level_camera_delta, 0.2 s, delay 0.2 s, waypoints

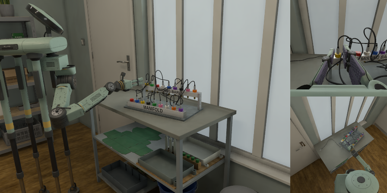R -57 348 1627, 78 -4 63, 63 -3 -78, 24. Base. Camera 1313, -1 27 96, 100 4 0

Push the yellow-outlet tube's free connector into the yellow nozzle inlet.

R517471432500500502500 B500501500
